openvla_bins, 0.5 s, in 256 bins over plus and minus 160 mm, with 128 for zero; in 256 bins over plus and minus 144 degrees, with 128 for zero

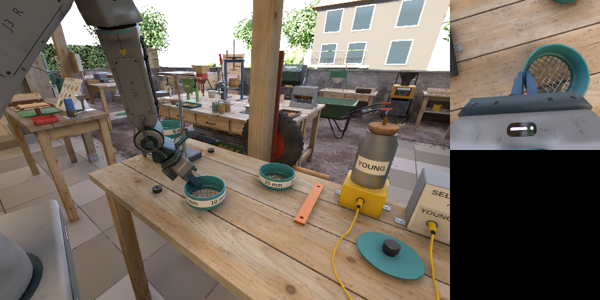R -97 101 667, 42 62 66, 65 30 -69, 6. Base. Camera 408, -1 -92 -40

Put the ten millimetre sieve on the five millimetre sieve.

71 59 143 128 113 122 1 128 128 128
